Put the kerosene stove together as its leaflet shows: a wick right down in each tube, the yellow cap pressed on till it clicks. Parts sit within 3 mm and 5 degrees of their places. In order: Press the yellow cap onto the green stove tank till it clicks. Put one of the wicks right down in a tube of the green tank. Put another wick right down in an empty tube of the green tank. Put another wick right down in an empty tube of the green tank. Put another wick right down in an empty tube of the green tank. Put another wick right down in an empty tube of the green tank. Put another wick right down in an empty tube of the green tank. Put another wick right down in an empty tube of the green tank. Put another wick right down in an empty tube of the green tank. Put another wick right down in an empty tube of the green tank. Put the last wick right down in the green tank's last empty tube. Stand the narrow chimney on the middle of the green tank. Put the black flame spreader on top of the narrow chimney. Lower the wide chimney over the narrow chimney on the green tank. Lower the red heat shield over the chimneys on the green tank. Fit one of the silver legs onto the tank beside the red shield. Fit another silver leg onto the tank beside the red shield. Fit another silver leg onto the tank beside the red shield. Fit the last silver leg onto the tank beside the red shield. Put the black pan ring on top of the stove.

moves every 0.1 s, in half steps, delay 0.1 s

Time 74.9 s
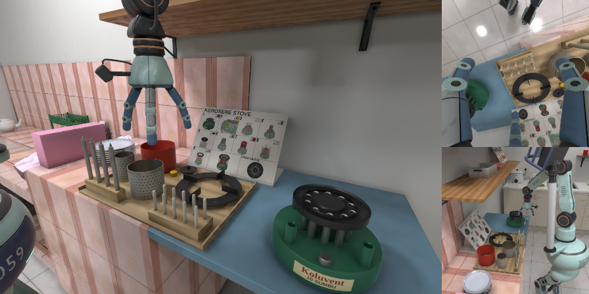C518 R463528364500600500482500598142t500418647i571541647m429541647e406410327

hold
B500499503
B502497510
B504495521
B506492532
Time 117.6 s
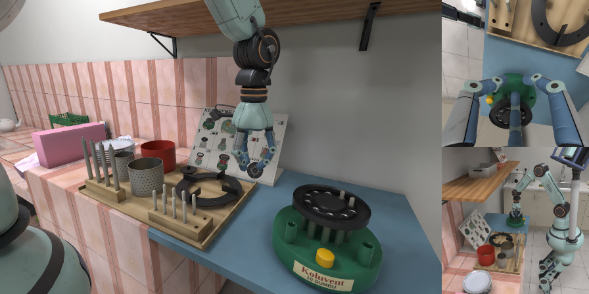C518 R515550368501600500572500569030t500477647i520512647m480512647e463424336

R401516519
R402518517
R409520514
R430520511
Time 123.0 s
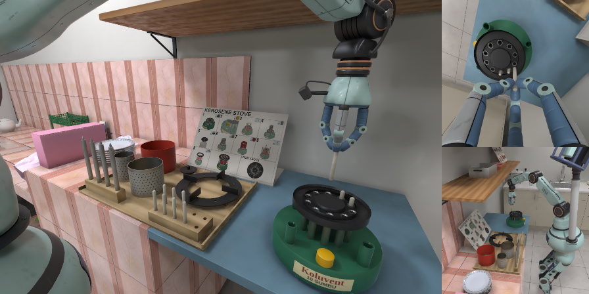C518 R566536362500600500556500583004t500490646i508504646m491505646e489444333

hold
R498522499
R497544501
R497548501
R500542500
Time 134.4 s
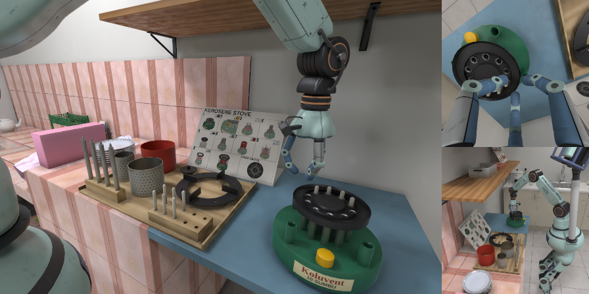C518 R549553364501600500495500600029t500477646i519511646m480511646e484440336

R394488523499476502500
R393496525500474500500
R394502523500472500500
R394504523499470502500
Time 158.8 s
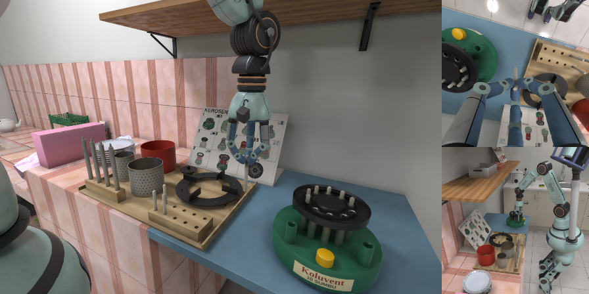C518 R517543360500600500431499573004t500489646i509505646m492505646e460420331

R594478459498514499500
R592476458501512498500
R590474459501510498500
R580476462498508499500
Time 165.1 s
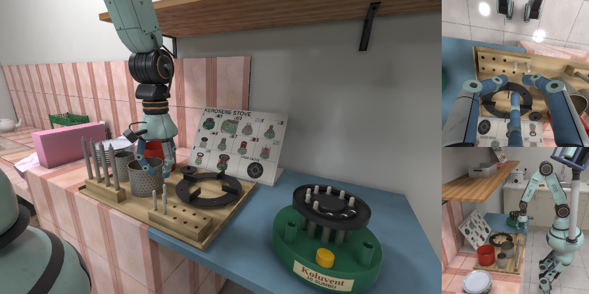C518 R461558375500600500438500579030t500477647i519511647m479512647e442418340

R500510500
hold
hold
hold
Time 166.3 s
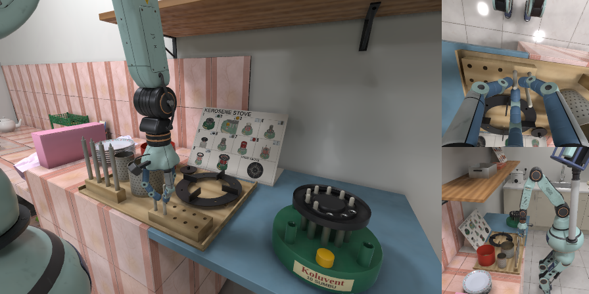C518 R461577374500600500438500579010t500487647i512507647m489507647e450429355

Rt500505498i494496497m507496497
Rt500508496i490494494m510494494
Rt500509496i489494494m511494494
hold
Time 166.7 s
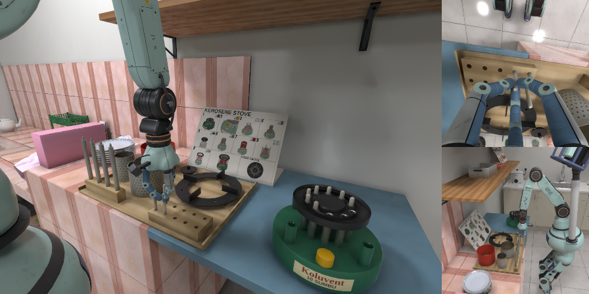C518 R461577374500600500438500579004t500490646i509505646m492505646e450430355

hold
R500486500
R500468500
R499446497
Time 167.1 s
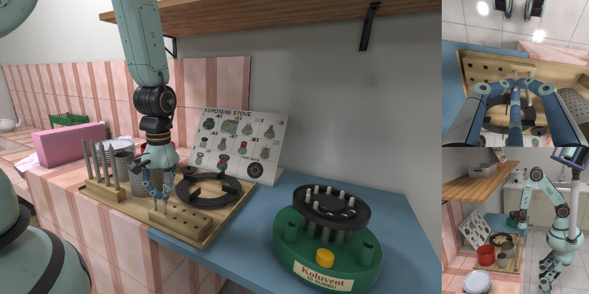C518 R461575374500600500438500579004t500490646i509505646m492505646e450429354

R502428497
R514422493
R532430488
R556448480
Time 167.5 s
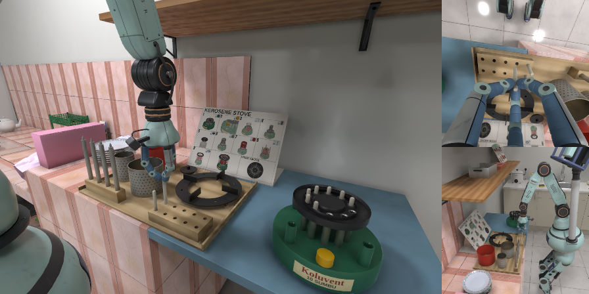C518 R463559373500600501438500579004t500490646i508505646m492505646e444419341

R576462471
R589472467
R592474465
R595474465
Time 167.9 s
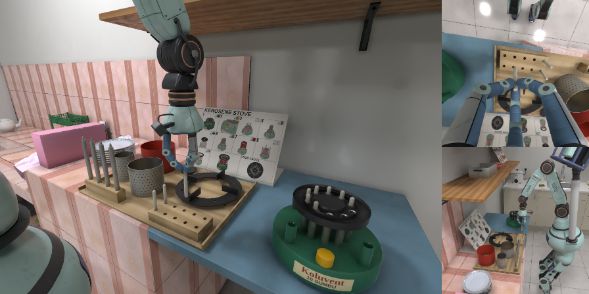C518 R480551367499600501438499579004t500490646i508506646m492505646e446416332

R595474465
R595476465
R594476466
R595480465
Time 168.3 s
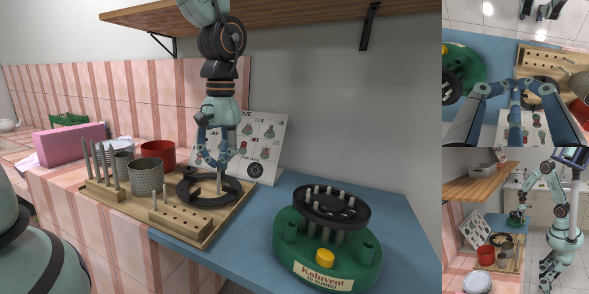C518 R501545359499600501438499579004t500490646i508506646m492505646e452416329

R597482466
R597482466
R596482467
R594482466
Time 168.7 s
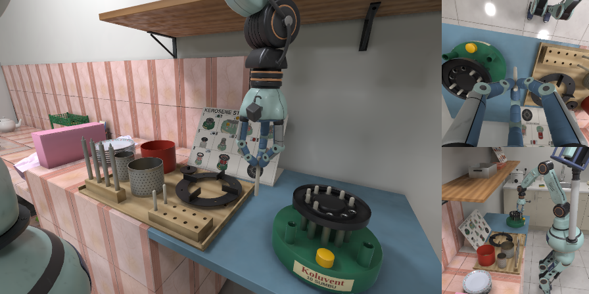C518 R522541352499600501438499579004t500490646i508506646m492505646e461420327

R595482465
R594480466499500497500
R593480468
R579484471
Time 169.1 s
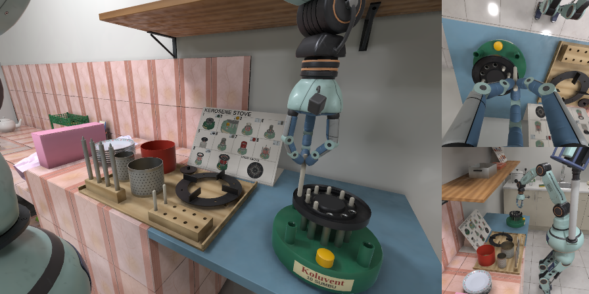C518 R544537344499600501438499579004t500490646i508506646m492505646e472425325

R561488476
R538496487
R519502493i491493495
R506506499
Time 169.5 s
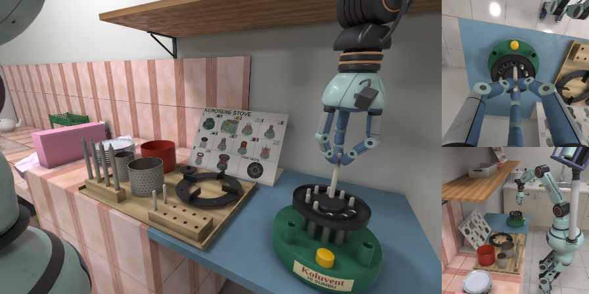C518 R555535340500600501438499579004t500490646i508506646m492505646e480431324

R500506500
R500504500498500499500
hold
hold
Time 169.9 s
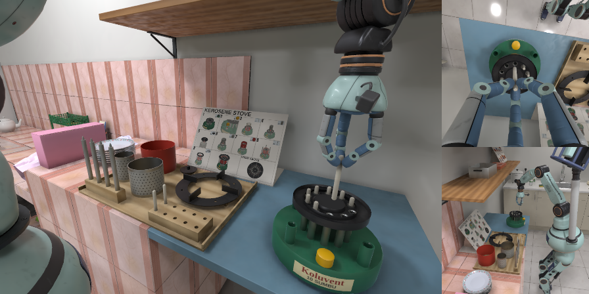C518 R556536340500600500438500579004t500490646i509505646m492505646e480431324

R498524499
R498548499
R500550500
R502542501
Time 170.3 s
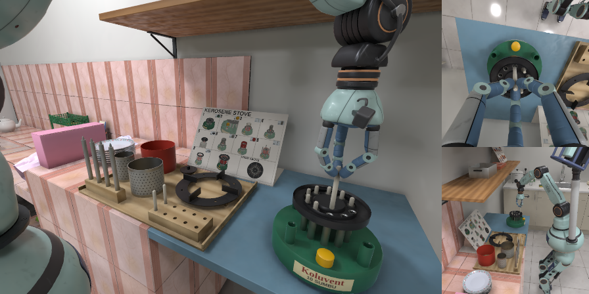C518 R556543340500600500438500579004t500490646i509505646m492505646e482433324

R500548500
R500554500
R502560501
R502558501
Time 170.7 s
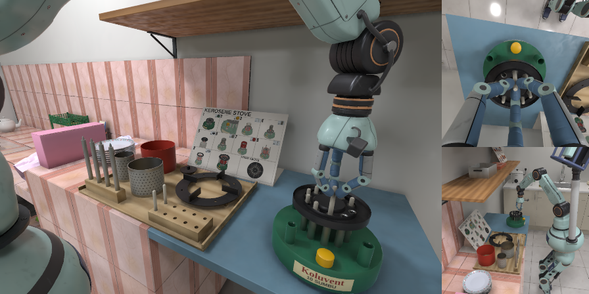C518 R556554340500600500438500579004t500490646i509505646m492505646e486438326

R502548501
R500534500
R500518500
hold
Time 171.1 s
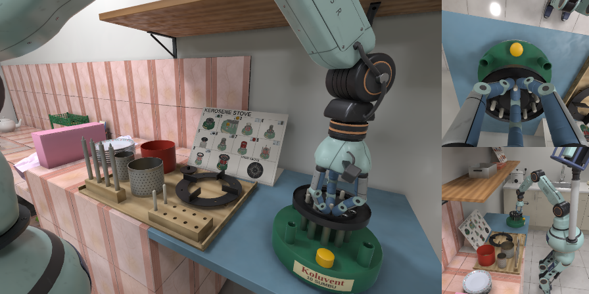C518 R556563340500600500438500579004t500490646i508505646m492505646e491443327

hold
R500500500
Ri491494494m511496494
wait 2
Rt500506497i492495495m509496495
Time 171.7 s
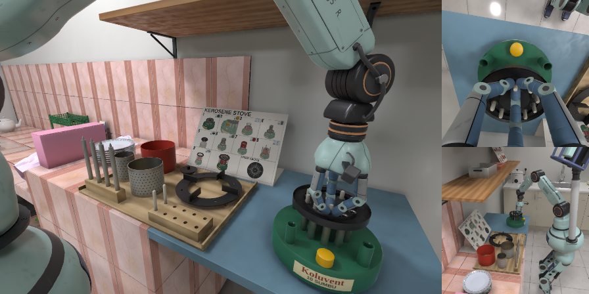C518 R556563340500600500438500579004t500490646i509505646m492505646e491443327

Rt500502499i497498498m504498498
R501502498t500499500i501500500m499500500
Rt500497500i502501500m498501500
Rt500495500i504502500m496502500
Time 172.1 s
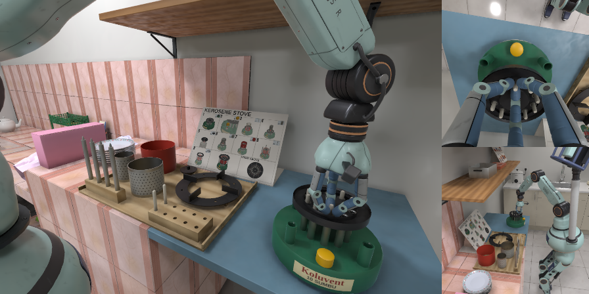C518 R556563340500600500438500579006t500489646i509506646m490506646e491443327

Rt500488501i511506501m490506500
Rt500486501i513507501m490506500
Rt500487501i513506501m491506501
Rt500495500i510505501m492505501
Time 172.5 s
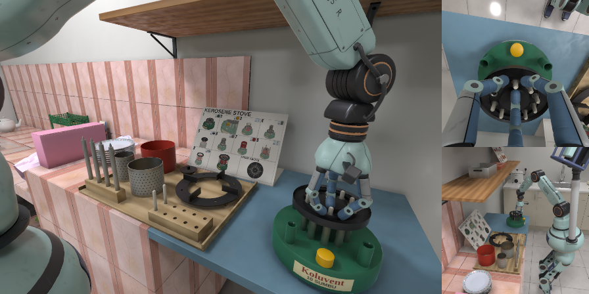C518 R556563340500600500438500579026t500476646i518511646m484509645e491443327

Rt500502500i501500500m492505502
Ri497499500m492505502
Ri496498500m493504503
Rm494503503
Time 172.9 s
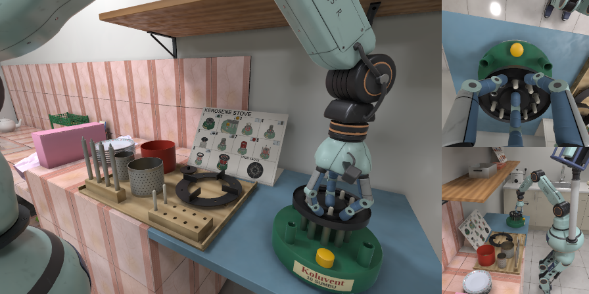C518 R556563340500600500438500579032t500476646i522513646m480512645e491443327

hold
R499502502
R499492502m495502503
R500478500
R496462502m501500500
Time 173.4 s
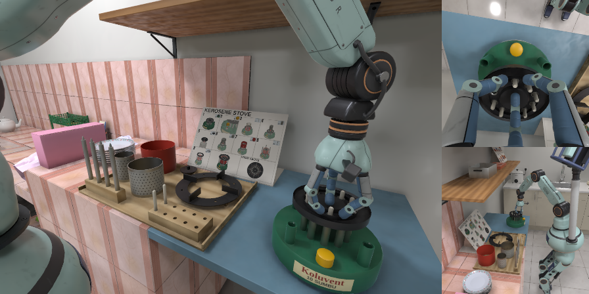C518 R556561340500600500438500579034t500477646i520512646m476514648e490442327

R489452505m504498499
R468462515m505498498
R446482527
R427492538
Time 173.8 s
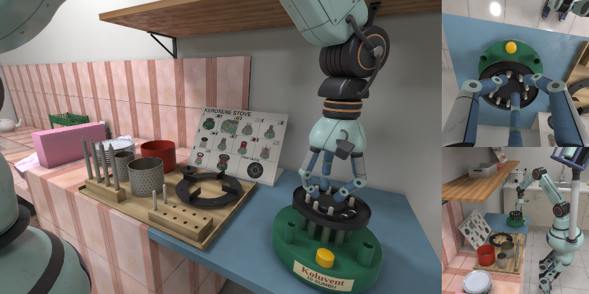C518 R551553342501600500438500579032t500477646i520512646m479512647e485436326

R411492544m501499500
R404492547
R404494547
R404494547
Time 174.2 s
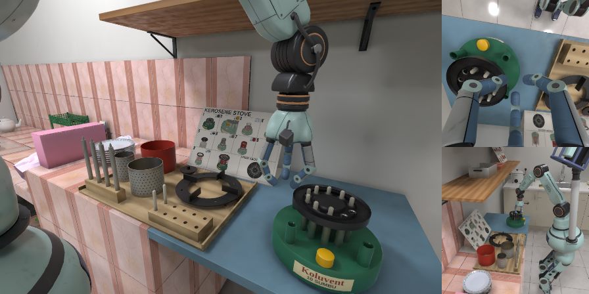C518 R531551352501600500438501579031t500477646i520512646m480512647e474428330

R404494547
R404498547
R404500547
R404504547
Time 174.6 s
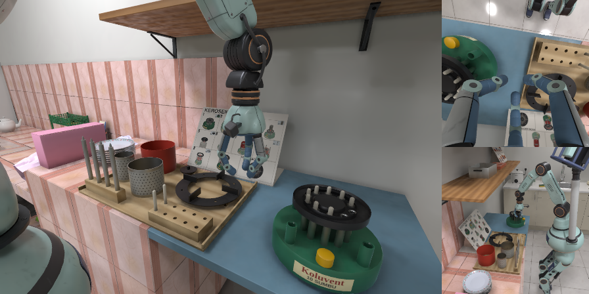C518 R510551362501600499438501579031t500477646i520512646m480511647e461422333

R404508547502500504500
R406510548
R406508548
R403510549
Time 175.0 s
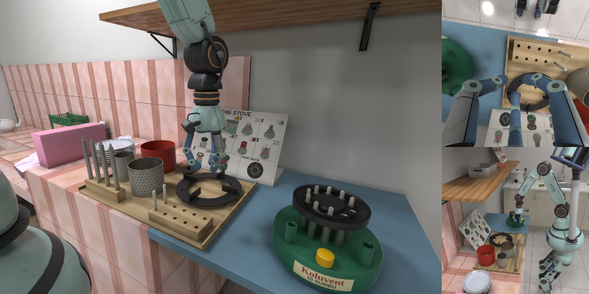C518 R489552373500600500438500579031t500477646i520512646m480511647e452419336

R403512549
R409510548
R411510544
R427512538
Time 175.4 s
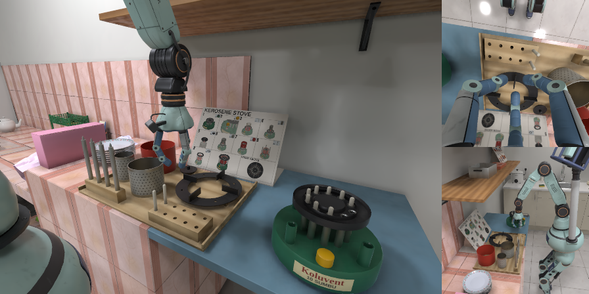C518 R468554383501600500438501579031t500477646i520512646m480511647e444419340

R449516526
R473522516
R491528506
R499522502
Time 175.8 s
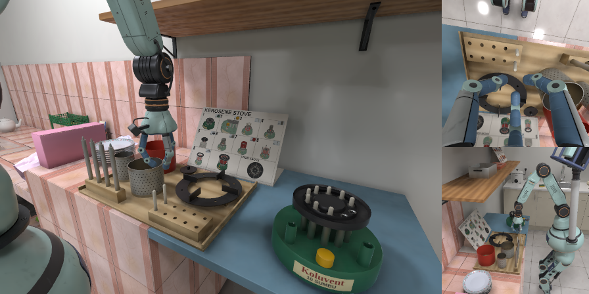C518 R458559388500600500438500579031t500477646i520512646m480511647e441420345

R500512500
R500504500
hold
hold
R501522498t500503500i497498500m503498500
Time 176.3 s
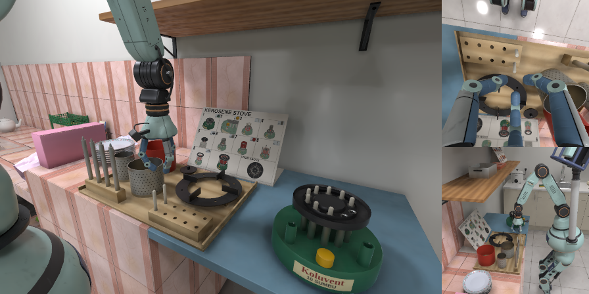C518 R458561388500600500438500579031t500477646i520512646m480511647e442422348

R501546498t500504500i496498500m504498500
R503560499t500504500i496498500m504497500
R502562501t500504500i496498500m505497500
R500548500t500504500i496498500m505497500
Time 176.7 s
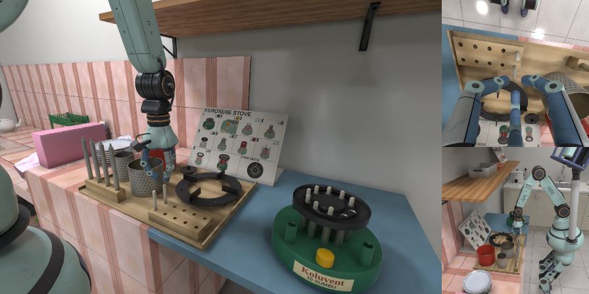C518 R458569387500600500438500579023t500480646i517510646m483509647e445427354

R500528500t500504500i496498500m505498500
R500512500t500504500i496497500m505497500
Rt500504500i496497500m504498500
Rt500504500i496497500
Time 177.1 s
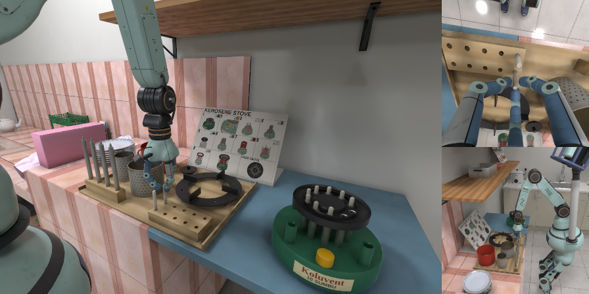C518 R458577387500600500438500579012t500485646i513508647m489506647e447432359

Rt500501500i499500499m502499499
Rt500503498i495498497m506497497
Rt500506497i491495495m510494494
Rt500508496i490494494m511493493
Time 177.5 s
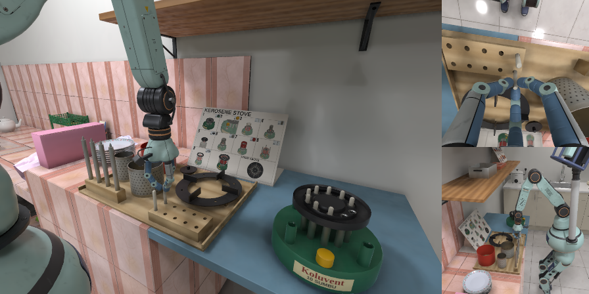C518 R458577387500600500438500579007t500488646i510506646m492505647e447432359

Rm510494494
R500498500i491495495
R500486500
R500470500
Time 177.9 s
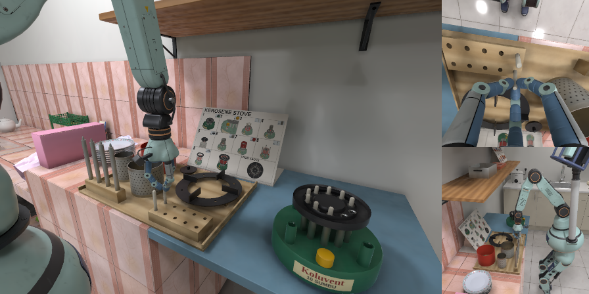C518 R458577387500600500438500579004t500489646i509505645m493504646e447432359

R498452499
R502438497
R515444491500498500500
R533462483
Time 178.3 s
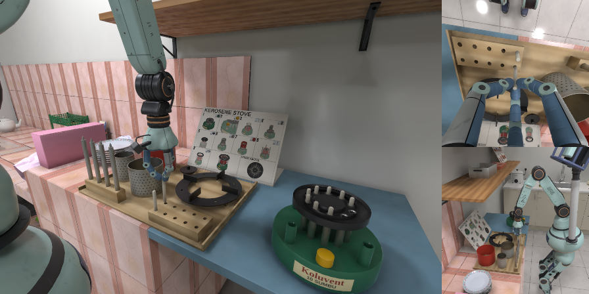C518 R458567387500600501438500579004t500489646i509505645m493504646e444425351

R558470474500496500500
R576468464500494500500
R585466458498492499500i492494495
R591466457498490499500
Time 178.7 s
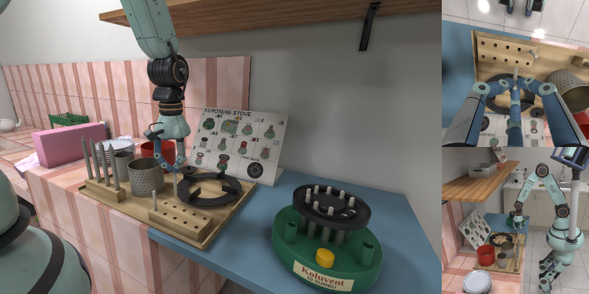C518 R470558382499600501436499577004t500489646i509505645m493504646e446421343

R590466459498490499500
R591466457498490499500
R592466458499490497500
R592468458499490497500
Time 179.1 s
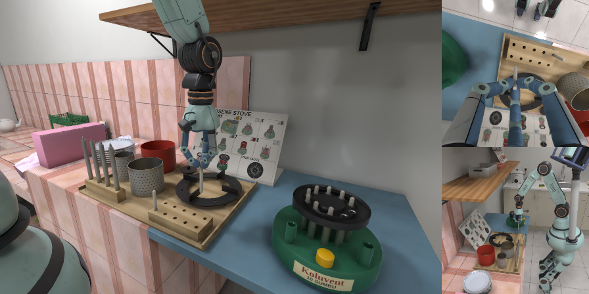C518 R490551372499600501430499572004t500489646i509505645m493504646e451419335

R592470458498490499500
R592472458498490499500
R594476459498488499500
R595480457498488499500
